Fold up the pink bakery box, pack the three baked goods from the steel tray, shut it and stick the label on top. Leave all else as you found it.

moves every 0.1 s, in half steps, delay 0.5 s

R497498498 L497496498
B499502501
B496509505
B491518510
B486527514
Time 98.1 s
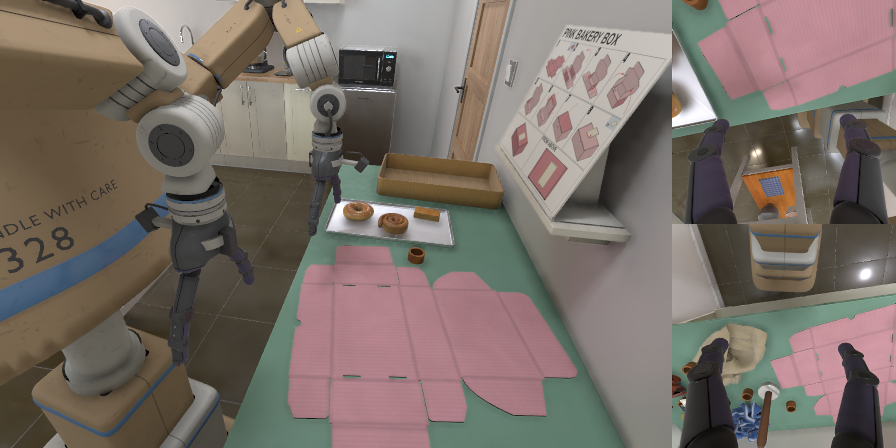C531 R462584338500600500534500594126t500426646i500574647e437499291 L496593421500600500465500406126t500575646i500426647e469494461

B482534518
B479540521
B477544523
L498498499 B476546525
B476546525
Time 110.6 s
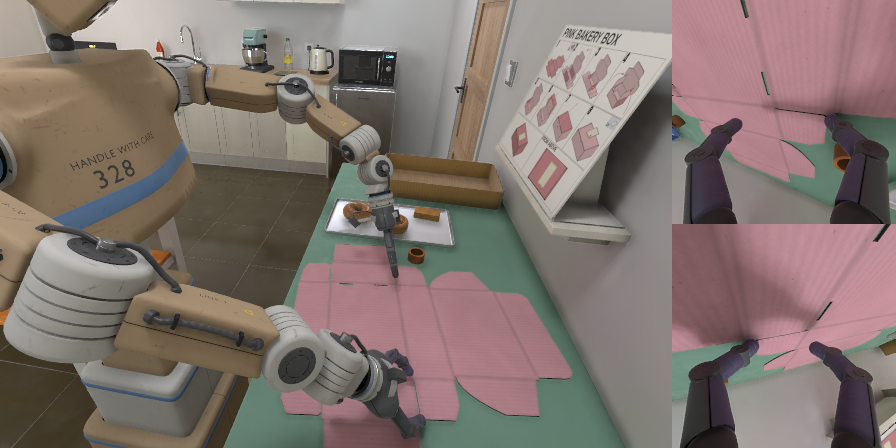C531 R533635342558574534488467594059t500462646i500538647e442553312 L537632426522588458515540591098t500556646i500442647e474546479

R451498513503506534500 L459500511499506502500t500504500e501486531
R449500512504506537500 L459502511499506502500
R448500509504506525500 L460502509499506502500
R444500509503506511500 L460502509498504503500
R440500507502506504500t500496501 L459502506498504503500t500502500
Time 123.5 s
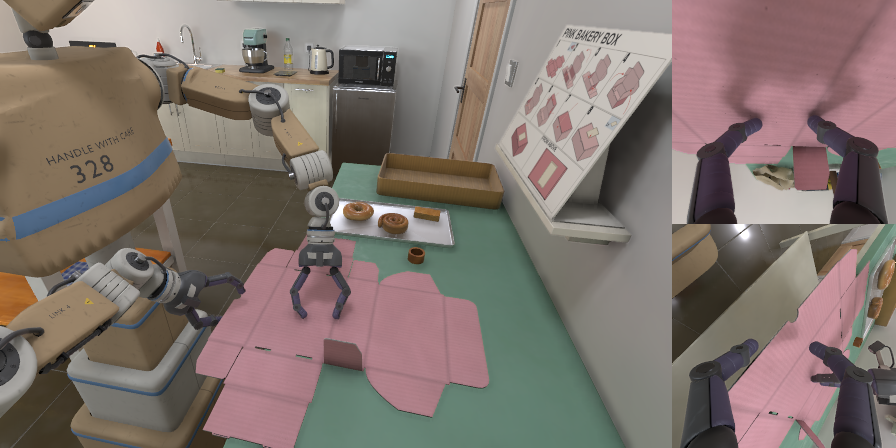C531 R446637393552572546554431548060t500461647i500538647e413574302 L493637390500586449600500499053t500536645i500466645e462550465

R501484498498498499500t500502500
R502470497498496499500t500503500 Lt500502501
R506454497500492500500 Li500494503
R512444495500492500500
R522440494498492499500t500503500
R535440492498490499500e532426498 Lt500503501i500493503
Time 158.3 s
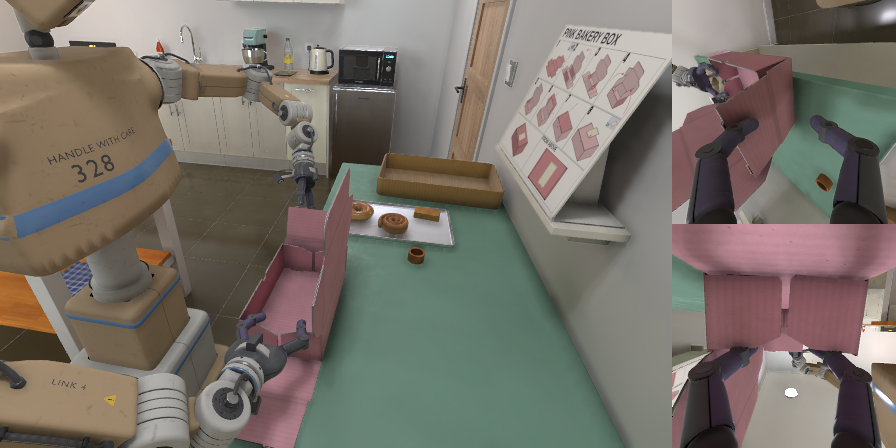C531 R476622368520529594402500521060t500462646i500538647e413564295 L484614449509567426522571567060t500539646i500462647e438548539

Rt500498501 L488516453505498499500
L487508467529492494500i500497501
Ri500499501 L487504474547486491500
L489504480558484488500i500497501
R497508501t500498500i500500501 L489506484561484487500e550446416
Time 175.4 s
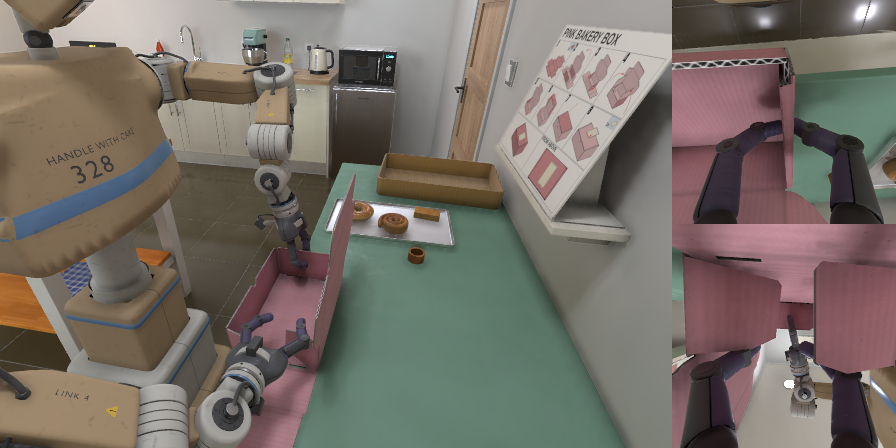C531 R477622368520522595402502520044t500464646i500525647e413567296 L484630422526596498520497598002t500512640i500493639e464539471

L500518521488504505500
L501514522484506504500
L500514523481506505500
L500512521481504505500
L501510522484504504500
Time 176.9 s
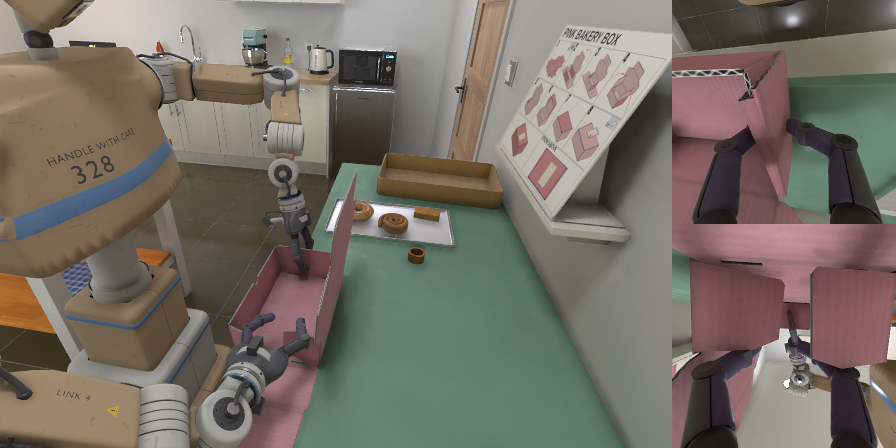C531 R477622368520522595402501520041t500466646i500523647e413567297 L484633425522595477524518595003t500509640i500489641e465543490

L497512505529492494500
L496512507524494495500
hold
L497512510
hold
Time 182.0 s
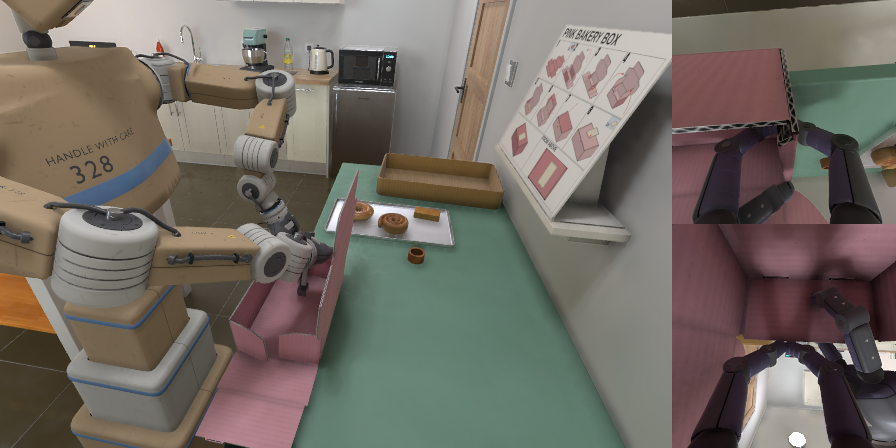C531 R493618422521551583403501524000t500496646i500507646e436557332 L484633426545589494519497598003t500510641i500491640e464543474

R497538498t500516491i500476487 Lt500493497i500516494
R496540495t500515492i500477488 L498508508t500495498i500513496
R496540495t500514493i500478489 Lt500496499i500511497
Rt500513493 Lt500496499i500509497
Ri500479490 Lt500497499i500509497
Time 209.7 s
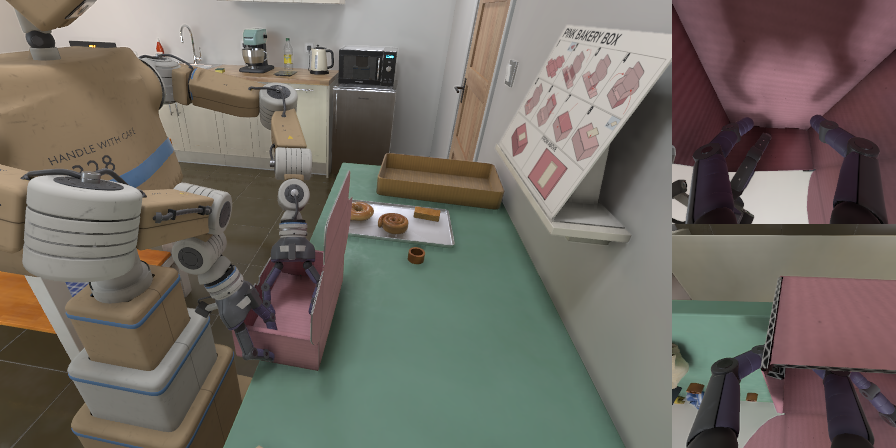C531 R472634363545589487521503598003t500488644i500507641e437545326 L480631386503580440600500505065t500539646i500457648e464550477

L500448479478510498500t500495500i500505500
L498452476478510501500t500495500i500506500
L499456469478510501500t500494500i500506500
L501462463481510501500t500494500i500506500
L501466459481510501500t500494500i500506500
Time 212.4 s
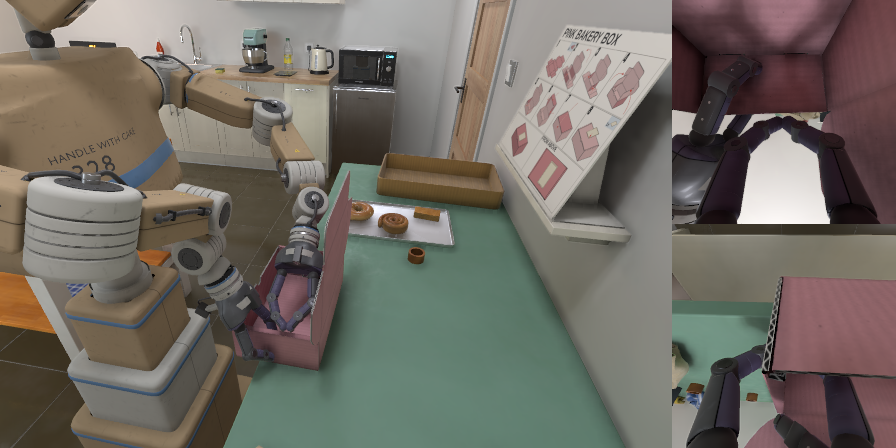C531 R472635363545589487521503598004t500488644i500508642e437545326 L481617363488553416599500486000t500505646i500492647e461557468

L496514502
L496518502500500500500t500495497i500509496
L495526504t500487493i500520489
L497532505t500480488i500530481
L497532505
Rt500512495i500484493 Lt500481489
Lt500481490i500529483
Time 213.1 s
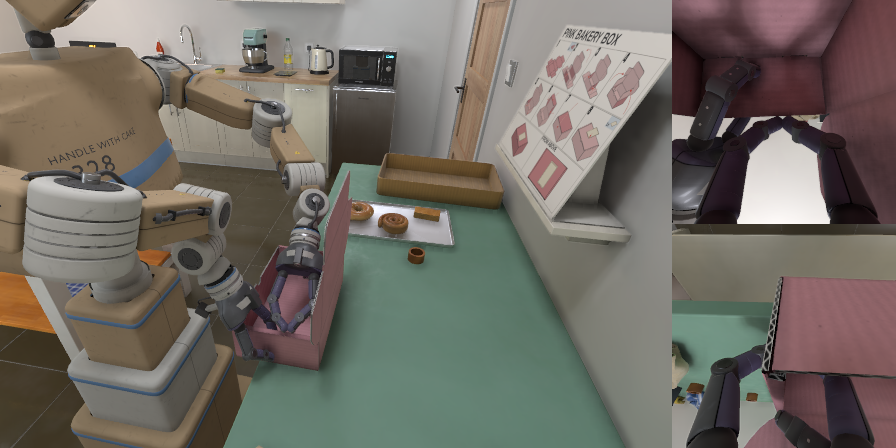C531 R472635363545589487521503598004t500488644i500508642e437545326 L481618364488552416599499486000t500505645i500492647e461558467

hold
Rt500515494i500480491 L495526504t500480489i500531481
Rt500517492i500477488 L495516504t500479489i500532481
Rt500518491i500476487 L495502504t500479488i500532480
L493490508
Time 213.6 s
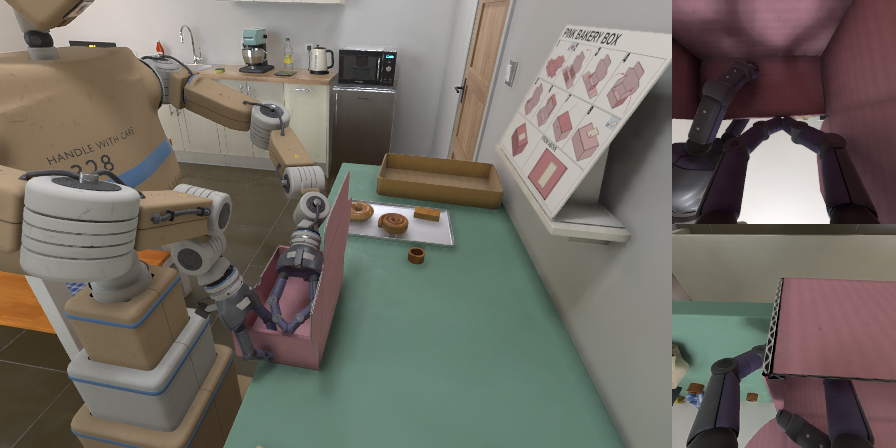C531 R472635363545589487521504598004t500488643i500508642e437545326 L481618363488550414599499485000t500504644i500493645e460560467

Ri500475487 L494476518504500500500
R496500500 L497460549510498499500i500533480e520452549
R497498498 L496454579517496498500
R504498498 L495454599521492500500
R511498497 L491458602520488505500i500533479
R521500496500498500500t500516493i500478489 L488462604519476516500
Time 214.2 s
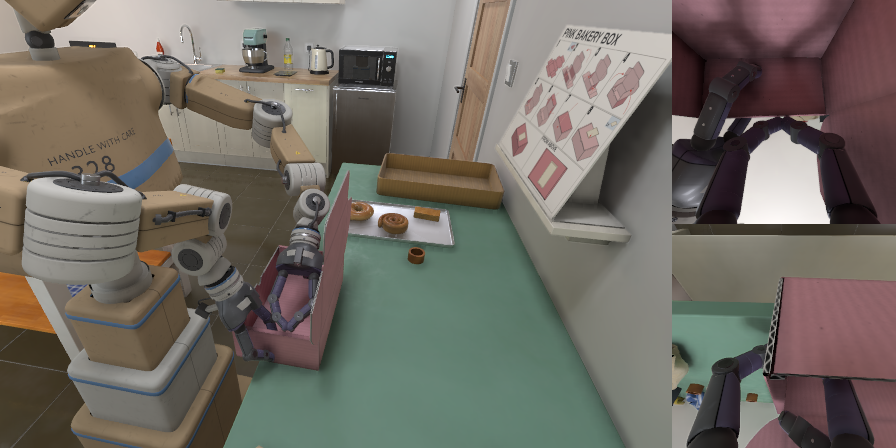C531 R472635363545589487521503598003t500489643i500508642e437545326 L481618364488553416599500486000t500503645i500493646e461558468

R526500495t500511496i500486494 L485468605515466525500
R529498494t500512495i500484493 L482474605515460530500t500485491i500525485
R532500493t500514493i500481490 L480476604514460531500t500491496i500516492
R535500492501498498500t500517492i500478488 L480476604514458531500t500498499i500506498e474468580
R535500492t500519491i500475486 L481478603516458532500t500500499i500503498
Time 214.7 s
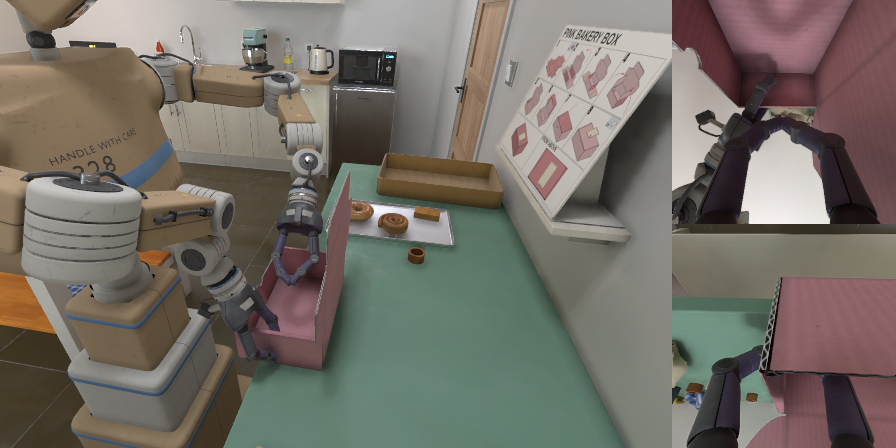C531 R474635362544589487521503598003t500488644i500508643e437545326 L481607386494564424600503494000t500503645i500493646e465545487

R533500491500498500500 L480476604516458532500t500500499
R527500493i500474486 L480478604516458532500i500503498
R522500494 L482478601514458531500
R516500496 L482476601514458531500
R509500496 L481476603516458532500
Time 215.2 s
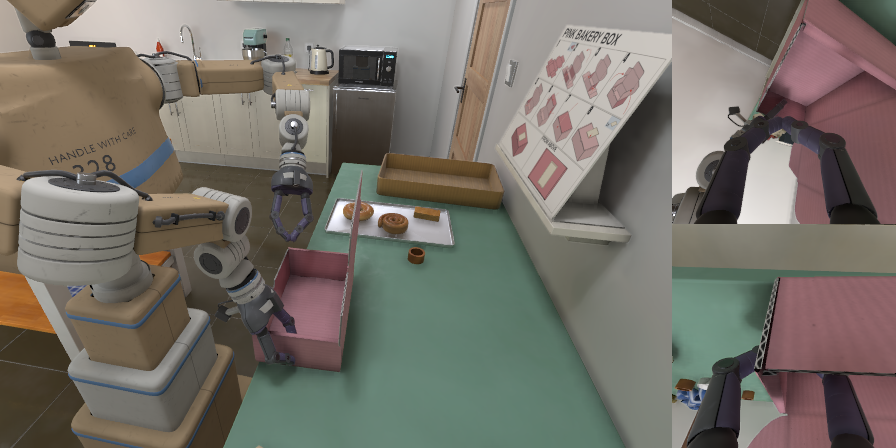C531 R483634361545589488520503598003t500488644i500508643e437545325 L477601414503573432591526532000t500505645i500493647e460537511

L482478598515460530500
L487484562509474519500
L494492522
L499498502502500504500i500503499
hold
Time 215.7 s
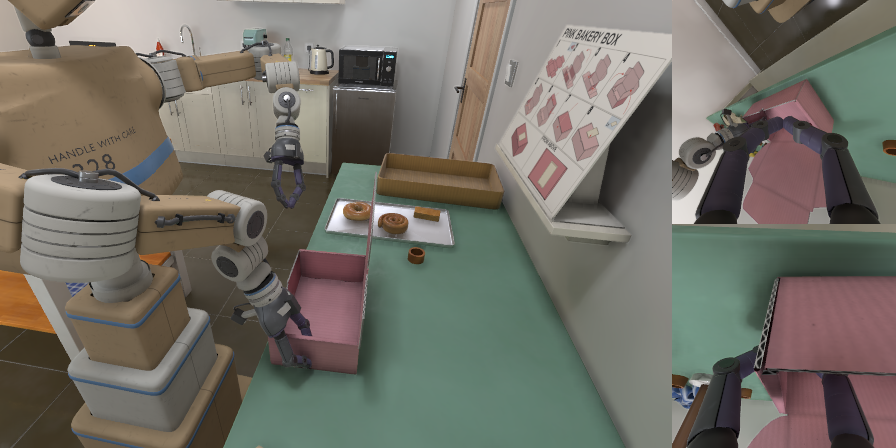C531 R489635359544589488519504598003t500488644i500508643e437544326 L473596441505582443562542566000t500506645i500493646e449531529

hold
L497496498
hold
Rt500510496i500486494
R497498498t500501500i500499500 Lt500498499
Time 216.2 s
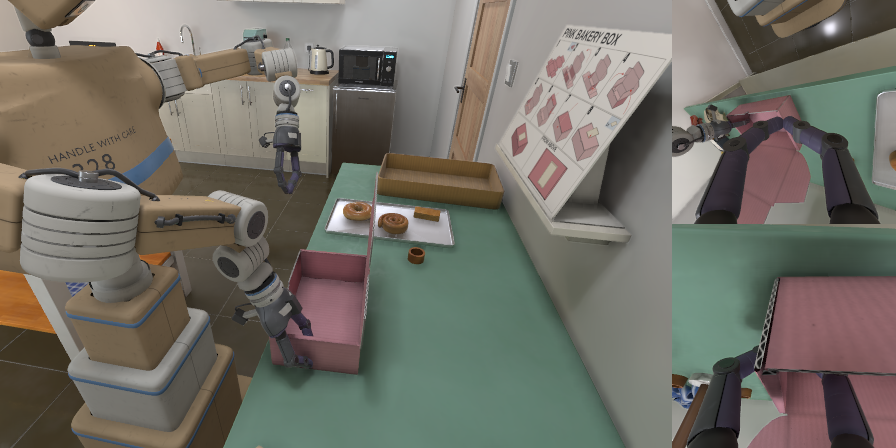C531 R489635359544589488519504598003t500488644i500508643e437544326 L471594452503586448547544576000t500506645i500493646e443529536

R497496498t500498500i500502500
R497494498t500496500i500504500
R497482498t500489500i500511501e502486501
R497464498t500489501i500514502e503474499 Le501492498
R496442500i500511502e502460497
R497418501
R487408495504496500500
R469414489511490504500
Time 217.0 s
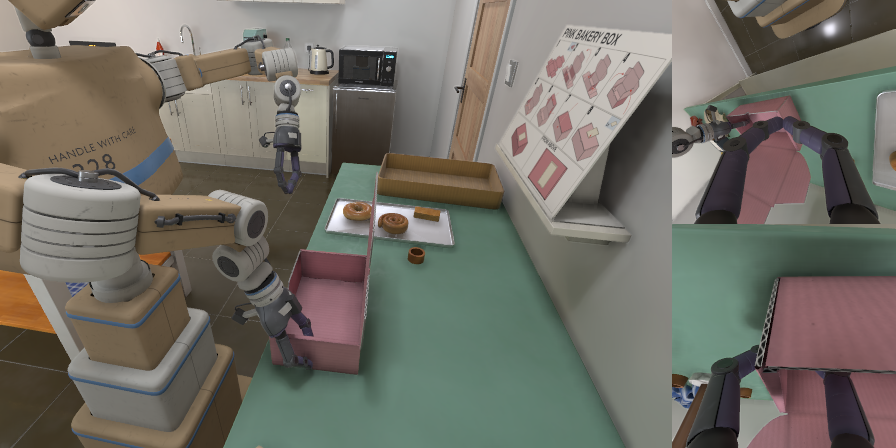C531 R489634359544589488519504598009t500485645i500511644e437544326 L471594452503586449547544576000t500506645i500492646e443529536

R447430480521484508500
R428442472528478512500
R414448468532472512500
R413452470534472513500
R412452472536472514500
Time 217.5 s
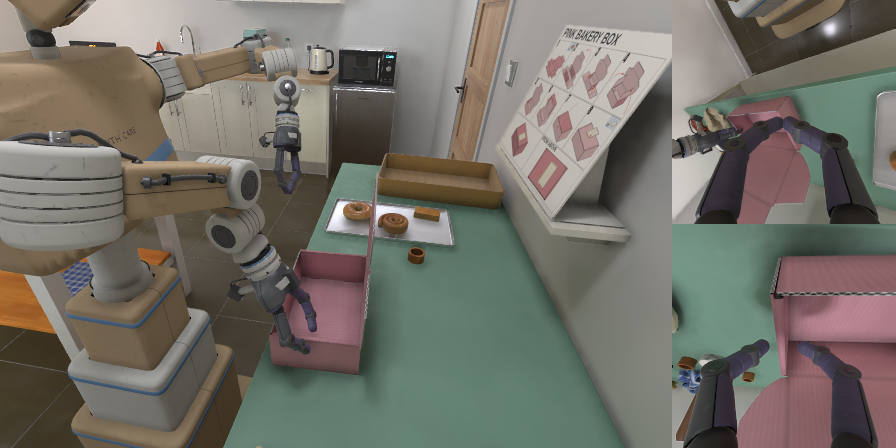C531 R489618359545589490518502598033t500475646i500524646e436533322 L471594453503586449547544576000t500506645i500492646e443528536

R412454472536470514500
R423458473531474511500 Lt500498499
R440466479524480510500e429504458
R462478489517486507500e458498477
R483490497
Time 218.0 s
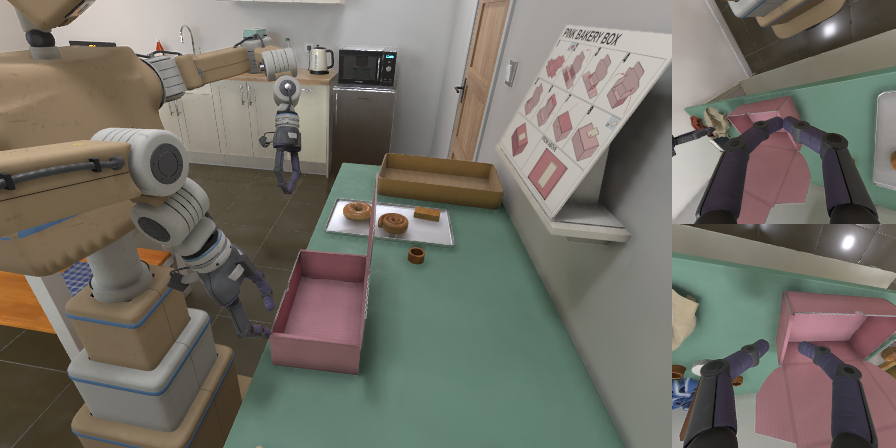C531 R471603354537591519499480598033t500474646i500524646e419528295 L471594452503586449547544576000t500506645i500492646e442528536

hold
R497498501
hold
B500500496
B500502485
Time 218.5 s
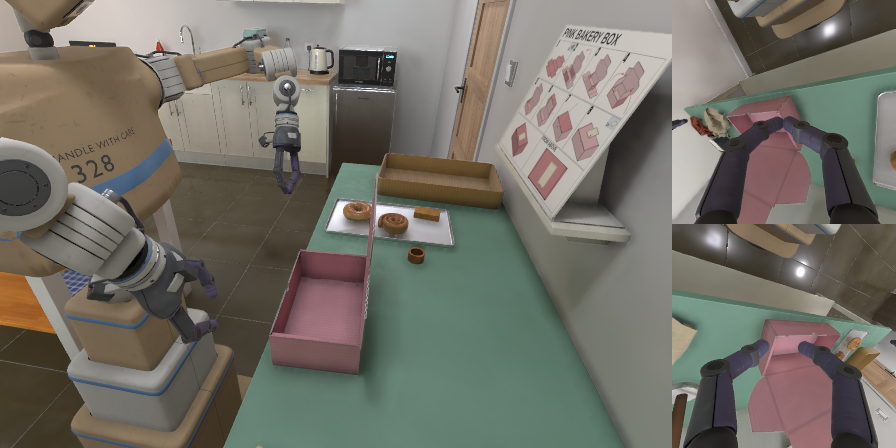C531 R454594349523586546484457589033t500474646i500524646e398529280 L471594452503586449547544577000t500506645i500492646e443528536

B500504470
B500506454
B500507442
B501509433
B501509429
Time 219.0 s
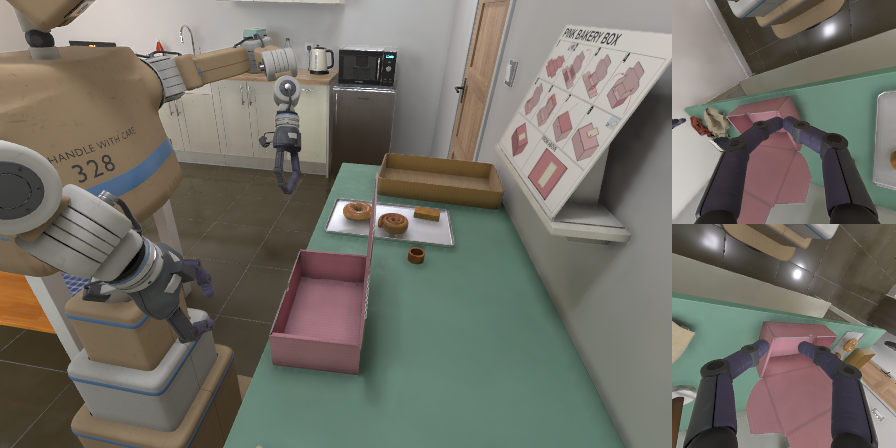C531 R453594348522586547484456588033t500474646i500524646e397529279 L471594452503586449547544576000t500506645i500492646e443528535

B501509428
Li500504498 B500508433
B500508441
Li500504499 B500506453
B500504467
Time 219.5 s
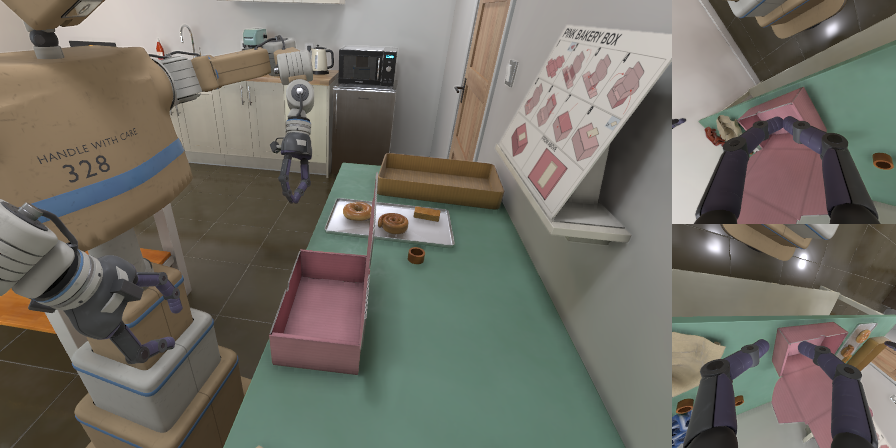C531 R441594339529586543499456590033t500474646i500524646e374529281 L477594438494586449559544567000t500506645i500492646e463528525

B500502485
hold
hold
hold
hold
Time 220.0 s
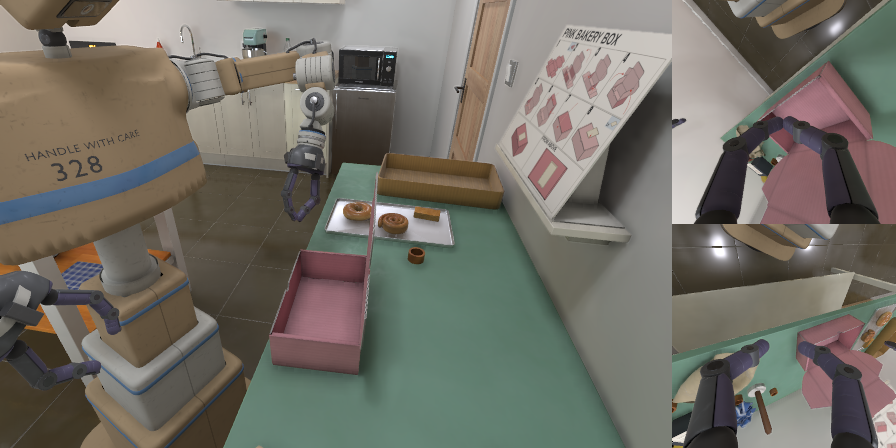C531 R423594330538586535519456588033t500474646i500524646e344529288 L480594418482586452573544552000t500506645i500493646e487528506

L517502519501496498500t500499500i500502499
L537508540501490494500t500512502i500490501
L561514566503486490500t500527501i500473501
L577518582504482486500t500532500i500468500
L586520590505480484500
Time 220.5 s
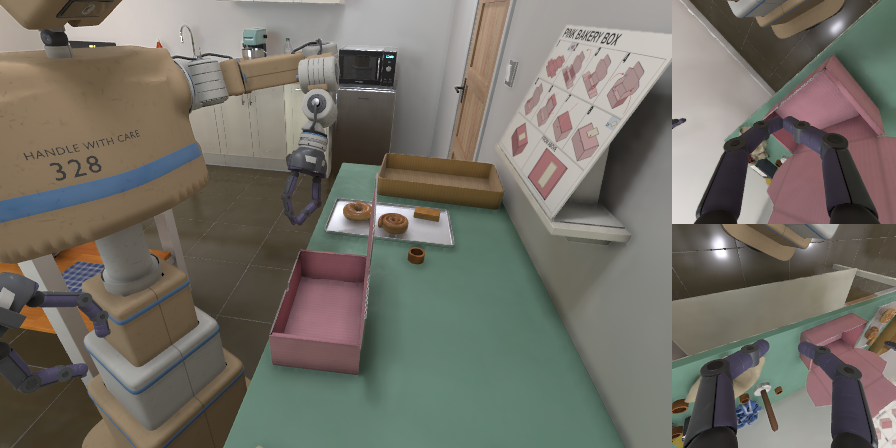C531 R421594329539586534522456587033t500474646i500524646e341529290 L481594415481586452574544550000t500506645i500493646e489528503

L586520590505478484500
L586520590506478485500
L586520587506478485500i500499500
L586522590506478482500
L586522590505478480500t500499500i500501500
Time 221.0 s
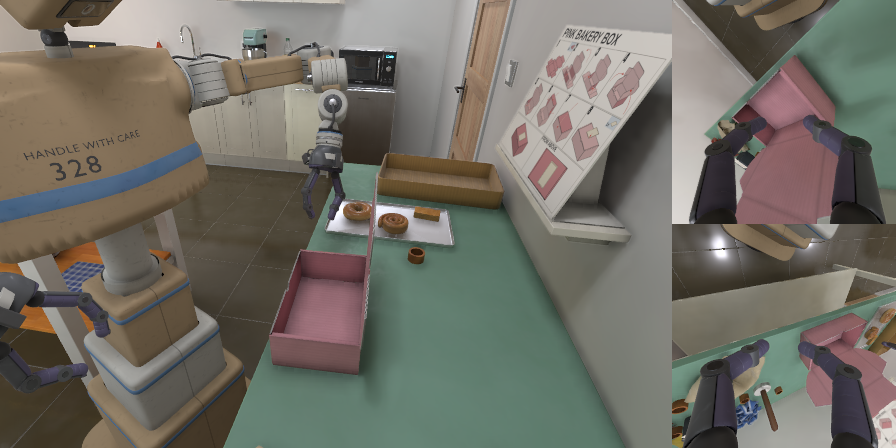C531 R421594329539586534522456587033t500474646i500524646e341529290 L495597430493588452571538559052t500535646i500467647e485531513

L586520590505478480500
L587520588505478480500
L587520588505478480500
L588520587506478478500
L588520587504478477500
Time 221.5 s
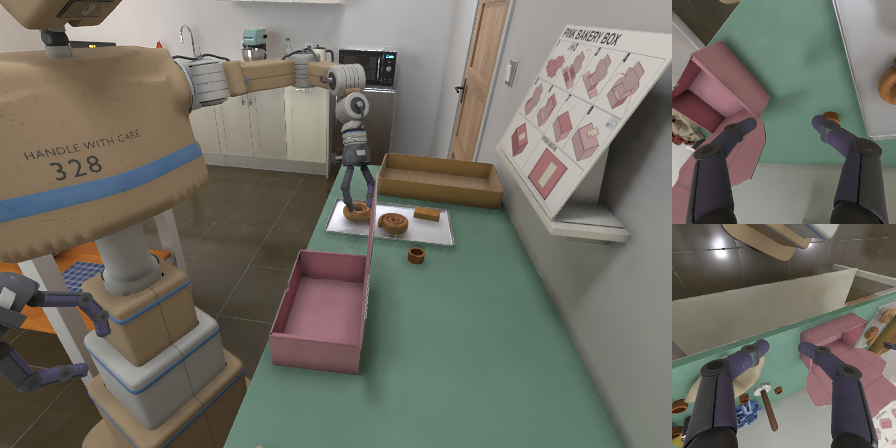C531 R421594329539586534522456587033t500474646i500524646e341529290 L519604453514589456563526573065t500541646i500460647e477535525

L587520586504478477500
L587520588505478475500
L588520587504478474500
L583524579503480476500e521508480
L573528566503482479500e528508472
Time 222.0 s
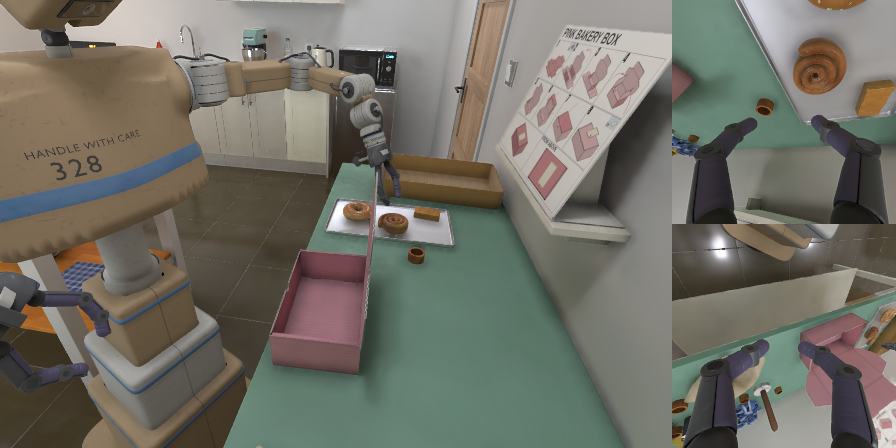C531 R421594329539586534522456587033t500474646i500524646e341529290 L543610476537586465551513585063t500540646i500460647e473538530

L550532537502488485500
L523534509
L506522494
hold
hold
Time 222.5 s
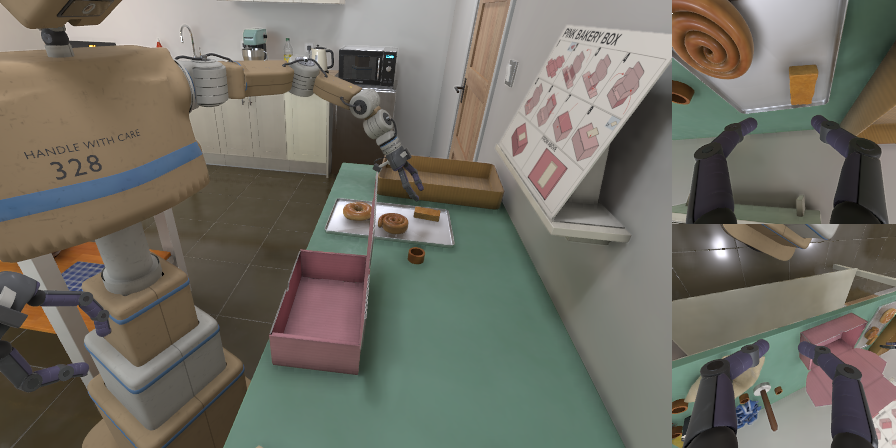C531 R421594329539586534522456587033t500474646i500524646e341529290 L567617499558578476536502593063t500540646i500460647e474540528

hold
L498496499
hold
L499506497t500495500i500505500
L504524498
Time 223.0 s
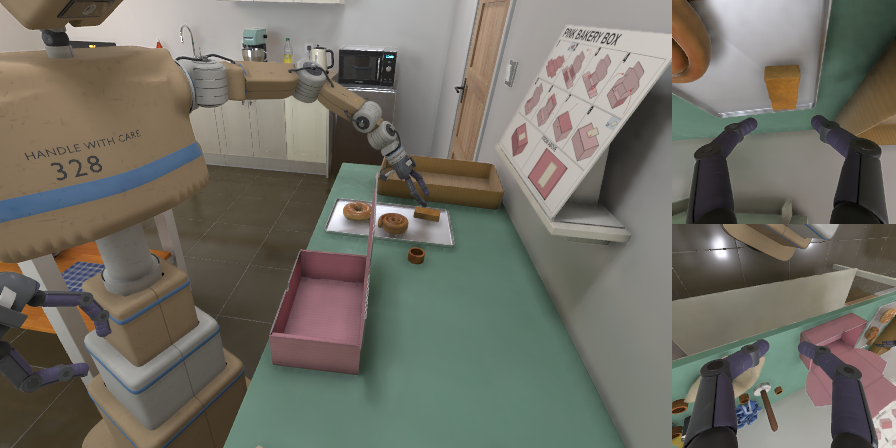C531 R421594329539586534522456587033t500474646i500524646e341529290 L572623502562575478533500594063t500540646i500460647e479543523

L506540497t500495500i500505500
L509546496t500495500i500505500
L508542495t500495500i500505500
L502528497t500495500i500505500
L499514497t500495500i500505500
Lt500495500i500505500
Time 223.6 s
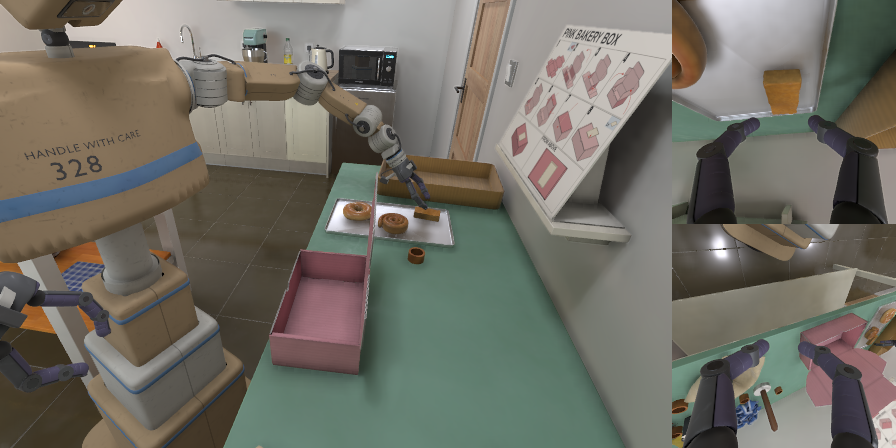C531 R421594329539586534522456587033t500474646i500524646e341529290 L573627502562575478533500594055t500536646i500464647e480544521

Lt500495500i500505500
Lt500498500i500504499
Lt500495498i500510497
Lt500493498i500513497
Li500511497
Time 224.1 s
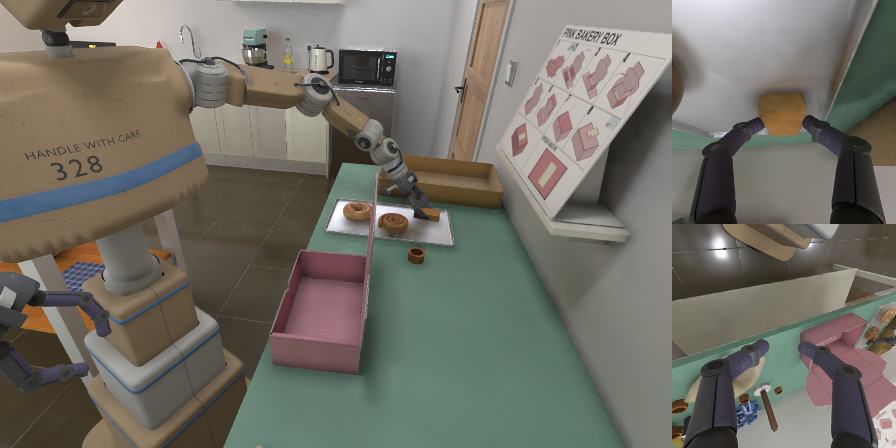C531 R421594329539586534522456587033t500474646i500524646e341529290 L575636501562575478533500594041t500529646i500471647e483551515

L496496500t500492498i500512497
hold
hold
hold
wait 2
L497494498
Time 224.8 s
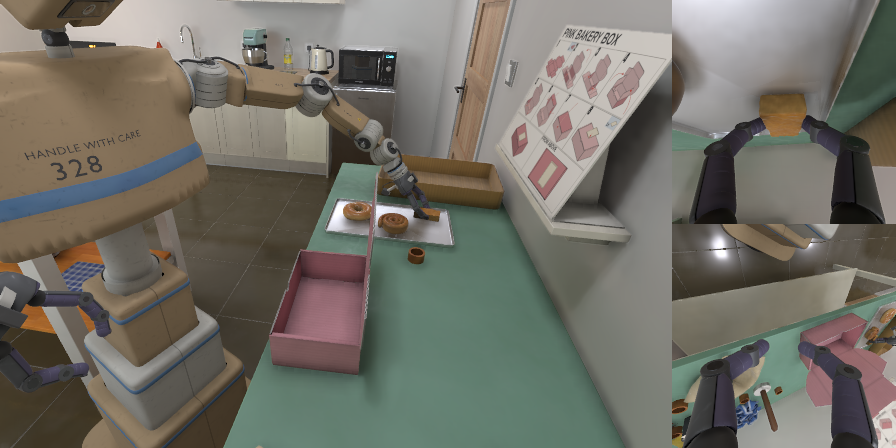C531 R421594329539586534522456587033t500474646i500524646e341529290 L575636501562575478533500594037t500527646i500473646e483551515

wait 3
L496484500
L493470500
L487448502
L479430504
L467420497500498504500
L453422486501498510500
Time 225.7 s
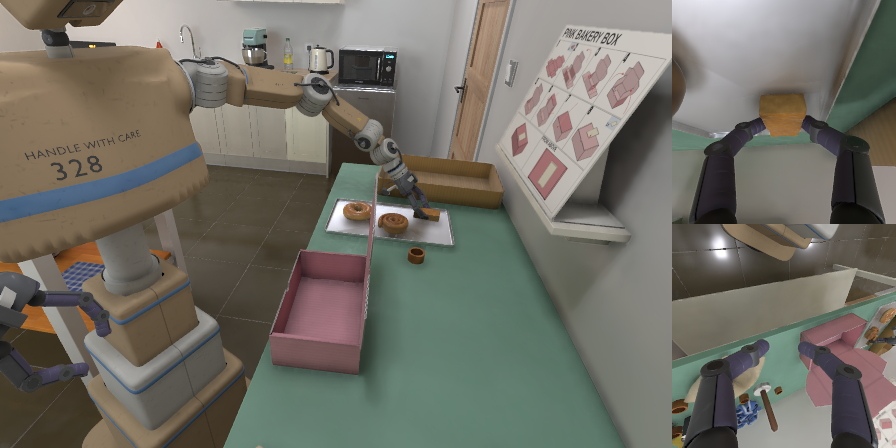C531 R421594329539586534522456587033t500474646i500524646e341529290 L575635501562575478533500594037t500527646i500473646e483550515

L430438466503494518500
L408454448505490526500
L399464439506490529500
L395466434506490529500
L397470430507488527500
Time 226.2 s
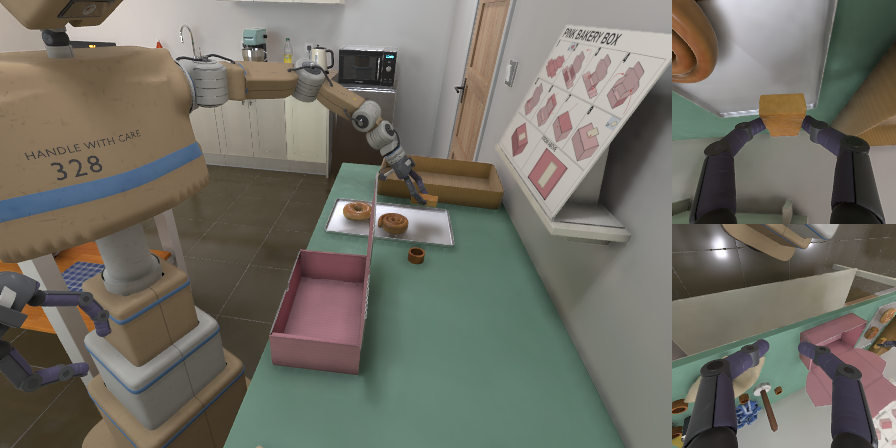C531 R421594329539586534522456587033t500474646i500524646e341529290 L570621501561576479532500595037t500527646i500473646e478542524

L402472426506488525500
L405474421507488523500e540472452
L407476413506486522500e548462438
L414480405506486517500e554450420
L417482400507486516500e553436406
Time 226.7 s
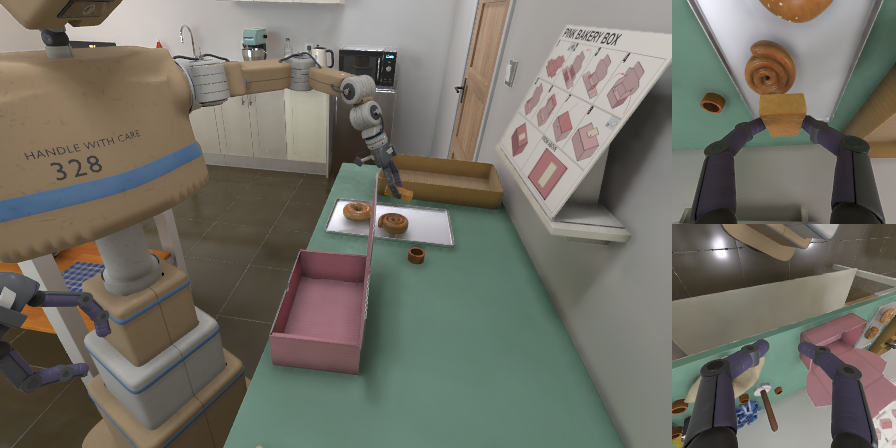C531 R421594329539586534522456587033t500474646i500524646e341529290 L545611487544589488524502597037t500527646i500473646e473538530

L423484399505488512500e545426392
L424486397505486508500e536422375
L428490393505486503500e528432361
L435492390503486499500e514446353
L441496384500486496500e501456345
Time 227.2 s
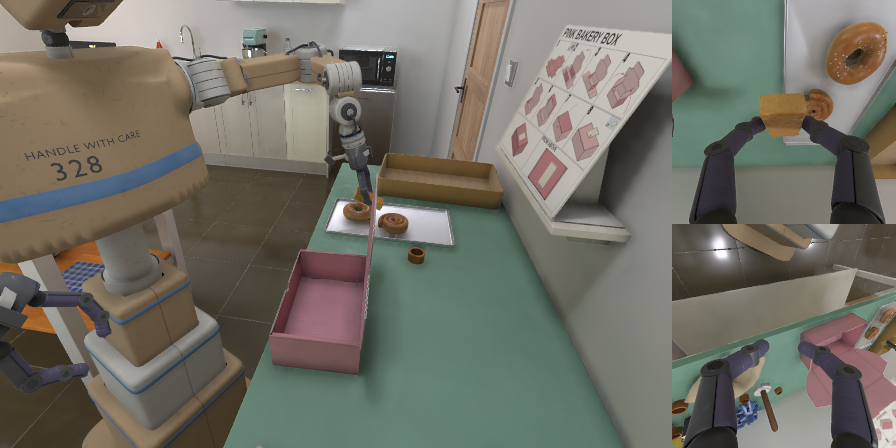C531 R421594329539586534522456587033t500474646i500524646e341529290 L522606466530595497512499599037t500527646i500473646e482530518

L448498384500488493500e488474347
L457502384499488490500e471482348
L465504382498488487500e457490352
L470506381496488484500e448506360
L474510378495490481500e434516364
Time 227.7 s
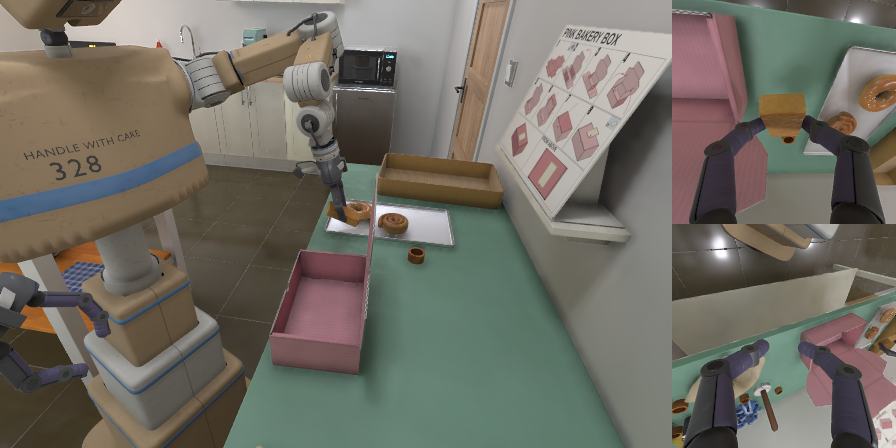C531 R421594329539586534522456587033t500474646i500524646e341529290 L504603438528596505500495600037t500527646i500473646e490513485

L480514391497490482500e427520380
L488514402496492484500e431530399
L502520441494496490500e463536441
L515524479
L516516500498500499500
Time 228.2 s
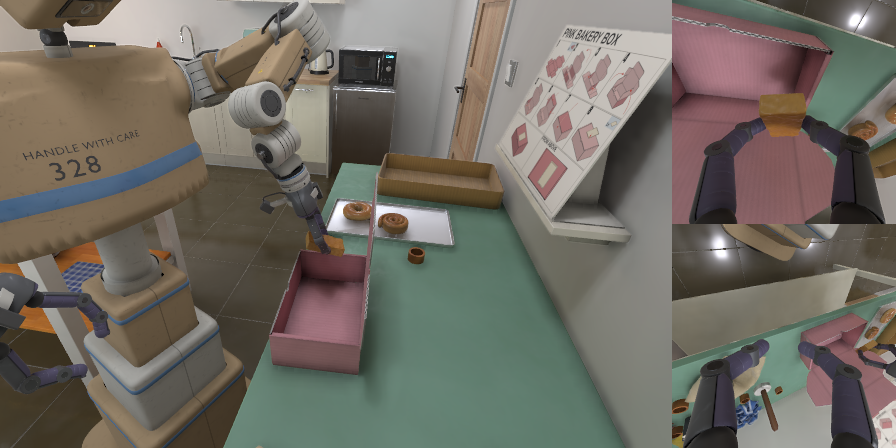C531 R421594329539586534522456587033t500474646i500524646e341529290 L495605407538592508488496599037t500527646i500473646e481508446

hold
hold
hold
hold
hold
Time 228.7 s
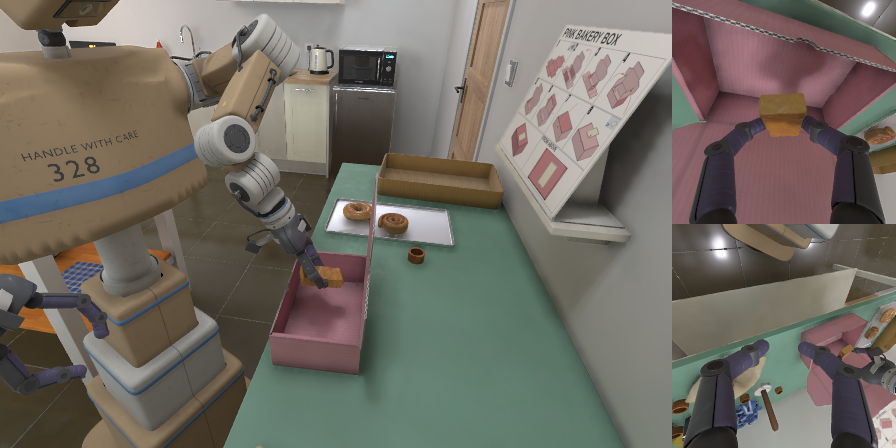C531 R421594329539586534522456587033t500474646i500524646e341529290 L494610390546588508483500598037t500527646i500473646e468515426

L501500505
L500500507
hold
L499498506
hold
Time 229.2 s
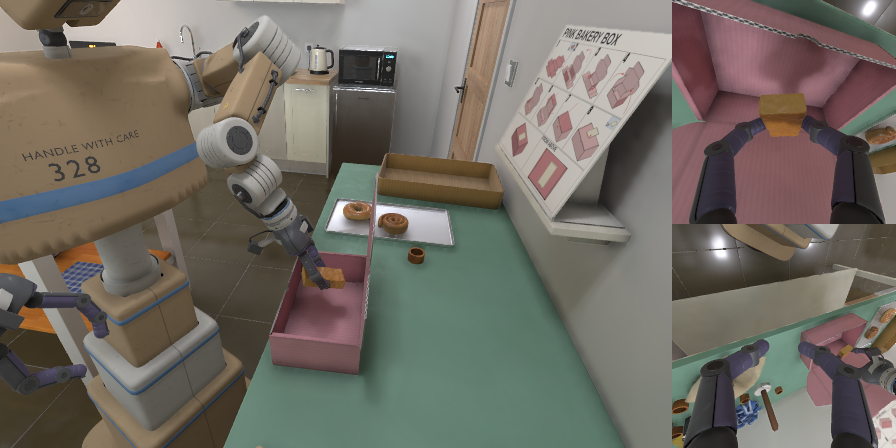C531 R421594329539586534522456587033t500474646i500524646e341529290 L495610390546588508483500598037t500527646i500473646e468515425

hold
L505512503500504500500
L508530502500508500500
L507546504
L502552504e512552495
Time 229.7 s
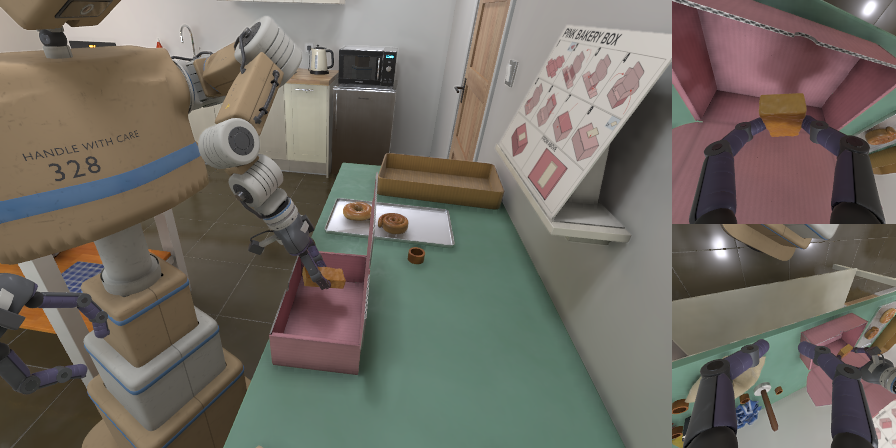C531 R421594329539586534522456587033t500474646i500524646e341529290 L495611390546588508483500598037t500527646i500473646e469516426

L499558502
L498558503e508558495
L500550504498502499500e506554497
L500542504e504546498
L500530504e501530498
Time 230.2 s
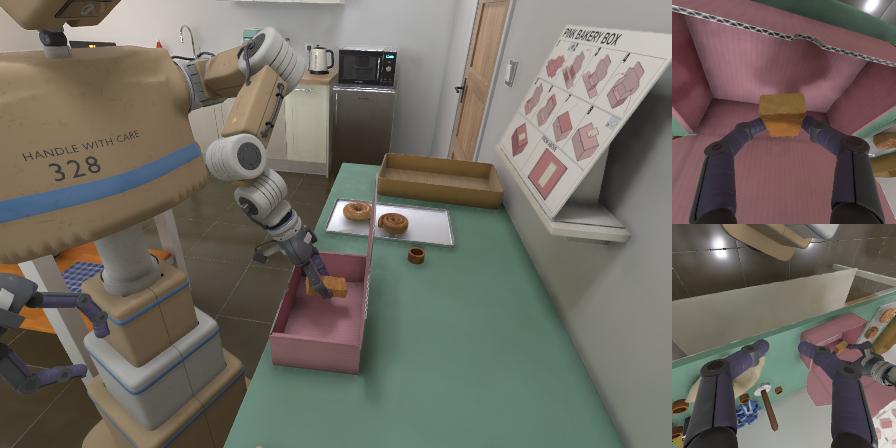C531 R421594329539586534522456587033t500474646i500524646e341529290 L496618390546588507486499599037t500527646i500473646e470520425

L499520502e498524496
L499512502e499520497
L498506503e502516501
L500502504
hold
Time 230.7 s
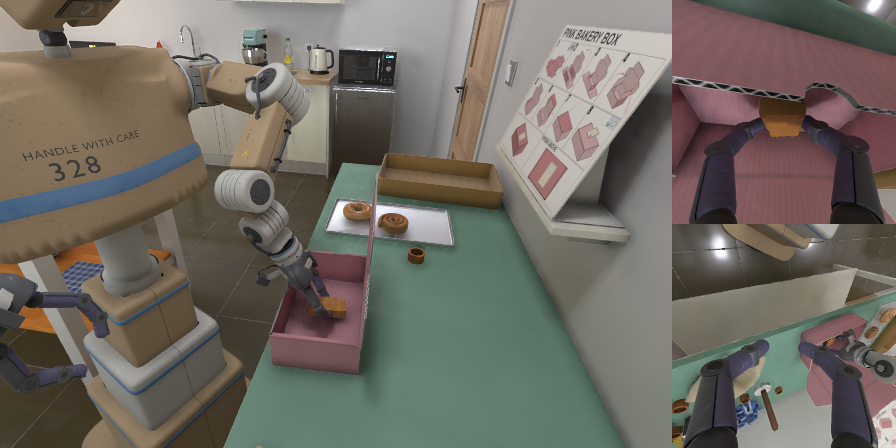C531 R421594329539586534522456587033t500474646i500524646e341529290 L496632390547588506487500599037t500527646i500473646e472533424

hold
hold
hold
hold
hold
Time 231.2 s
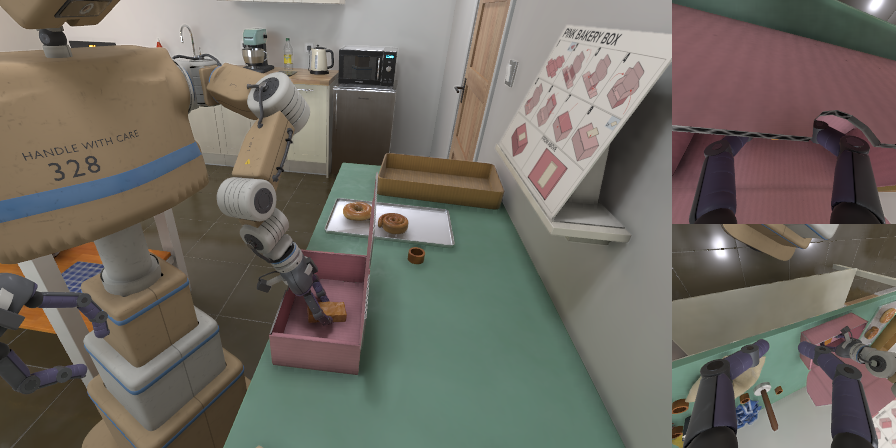C531 R421594329539586534522456587033t500474646i500524646e341529290 L497635390547588506487500599037t500527646i500473646e473537425

L496496502
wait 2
L499498502
hold
Lt500496499i500506499
L500496504t500500501i500501500
L500494504t500502500i500498500
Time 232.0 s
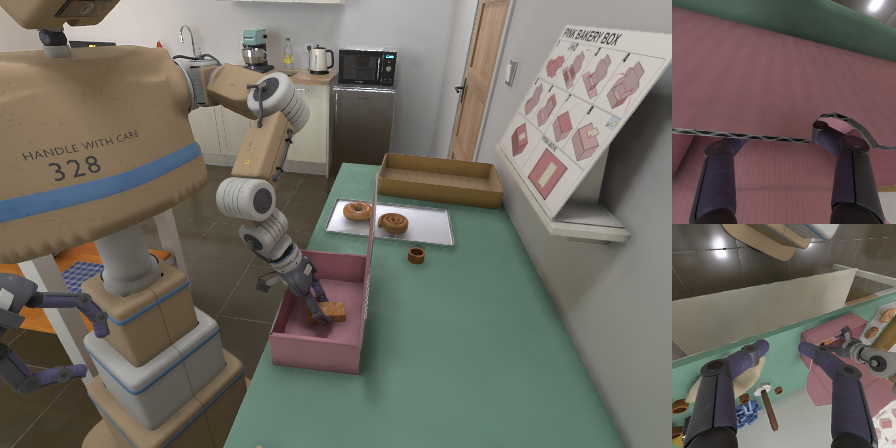C531 R421594329539586534522456587033t500474646i500524646e341529290 L496635390547588506487500599037t500527646i500473646e473537425

L500492504t500504500i500496500
L499482502t500510499i500490499
L499464502i500491500
L500442504t500506500i500494500
L499424506
